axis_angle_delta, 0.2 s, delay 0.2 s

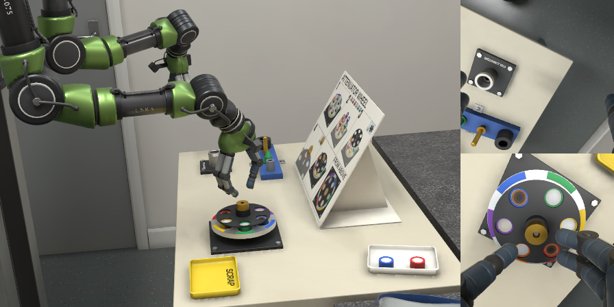R 490 -57 125, 0 0 -100, -76 -65 0, 36, tips 0 -27 145, 12 26 146, -12 26 146. L 308 458 186, 0 0 -100, -43 90 0, 126, tips 0 75 145, 12 -74 147, -12 -74 147. Base. Camera 562 -1539 743, -6 94 -34, 100 4 -7

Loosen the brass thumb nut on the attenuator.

right position: 0.2 0.2 -2.8; rotation: 0.20 -0.97 -0.12 0.1; gripper: 3.6; thumb: 0.0 0.0 0.0; index: 0.0 0.0 0.0; middle: 0.0 0.0 0.0
left position: 0.1 0.0 0.0
base: 0.0 0.0 0.0
